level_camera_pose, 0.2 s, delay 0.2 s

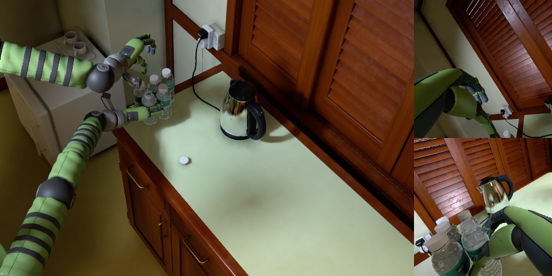R -178 1437 1364, 23 55 80, 97 -16 -17, 61, tips 15 3 145, 23 80 144, 6 79 144. L -153 1100 1237, 25 79 56, -31 61 -73, 48, tips 16 -10 146, 23 -72 144, 6 -73 143. Camera 2317, 2 76 65, 100 -3 0
R455859591523555580597484483061t500500500i500500500m500500500 L462775559525579556469561427048t500500500i500500500m500500500

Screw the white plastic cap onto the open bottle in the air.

R455859591523555580597484483037t500520503i499487498m500493498 L462775559525579556469561427047
